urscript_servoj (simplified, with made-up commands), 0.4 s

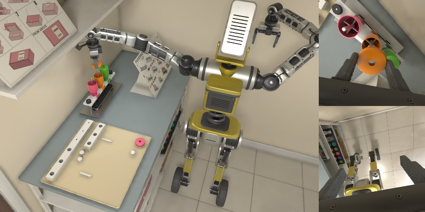R joints 144 40 -112 101 -48 98 -124, 365 -171 415, 0 0 -100, 0 -100 0, 110. L joints 116 71 52 43 -86 -105 3, 11 767 289, 0 0 -100, 87 49 0, 55. Torso joints 423. Base. Camera -1164 14 1250, 69 20 -70, 30 -95 2
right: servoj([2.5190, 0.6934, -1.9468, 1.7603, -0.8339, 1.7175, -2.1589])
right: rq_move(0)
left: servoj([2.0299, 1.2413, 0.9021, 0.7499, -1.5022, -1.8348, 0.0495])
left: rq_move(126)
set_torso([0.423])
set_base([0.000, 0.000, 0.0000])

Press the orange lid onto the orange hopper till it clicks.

left: servoj([1.9942, 1.2447, 0.9606, 0.7673, -1.5156, -1.8099, 0.0444])
left: rq_move(149)
